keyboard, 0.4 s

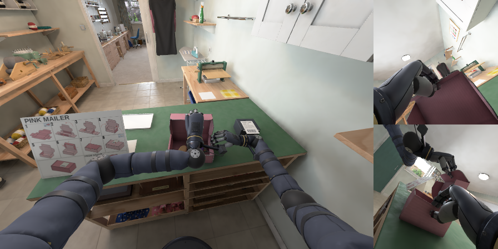R 147 534 432, -82 58 5, -58 -82 5, 12, tips 15 34 124, 21 60 125, 4 60 125, -13 61 122, -28 63 109. L 52 373 469, 3 45 89, -2 89 -45, 0, tips 15 -40 124, 18 -53 125, 4 -53 125, -13 -52 122, -27 -51 109. Base. Head -3 42. Camera 605, 0 67 75, 100 0 0

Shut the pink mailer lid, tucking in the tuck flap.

R> x12 L> a1 f8 s8 k2 thumb -3 21 8 index 1 -12 4 middle 0 -7 2 ring 0 -4 1 little -1 -4 1
